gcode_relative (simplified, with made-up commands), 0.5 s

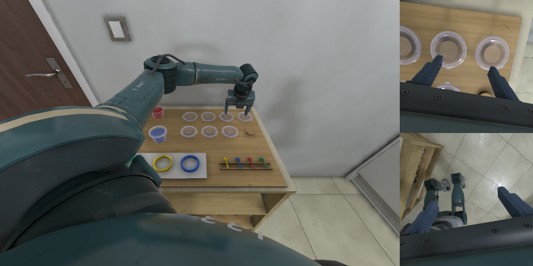R 281 -265 337, 0 0 -100, 0 -100 0, 110. L 617 340 67, 23 18 -96, 61 -79 0, 85. Base. Head 45 43. Camera 88 59 463, 52 52 -68, 71 -71 0

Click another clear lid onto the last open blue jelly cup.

T2 G91 G1 X48.8 Y-23.3 Z-12.8 A1.6 B-1.3 C-3.7 S84.9
